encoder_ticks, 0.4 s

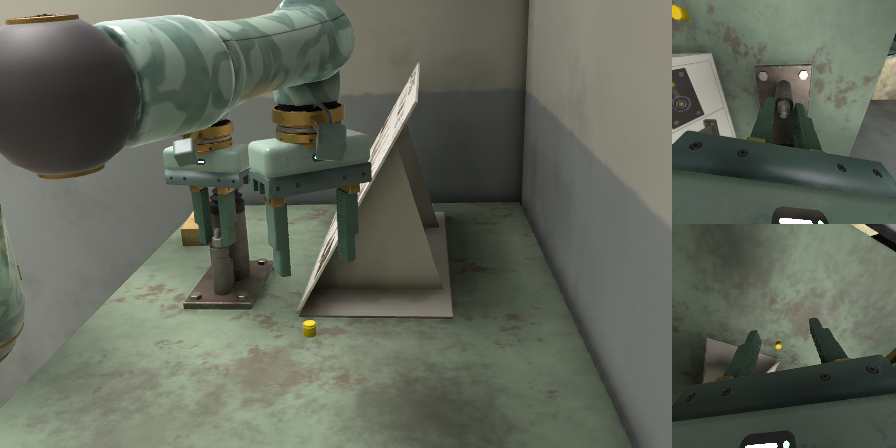R joints 123 89 -114 122 -125 112 -87, 362 -425 146, -1 0 -100, -99 13 1, 62. L joints 85 -15 -84 77 115 -118 -16, 383 -157 95, 0 0 -100, -54 84 0, 23. Torso joints 308. Base. Camera -6 -985 400, 55 78 -31, 81 -59 -5
3449,3064,756,3431,626,3317,1063,62,3011,1873,1091,2922,3354,702,1862,23,308,0,0,2048

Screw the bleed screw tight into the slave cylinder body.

3449,3065,756,3431,625,3317,1062,62,3094,1877,1005,2921,3395,826,2444,23,308,0,0,2048
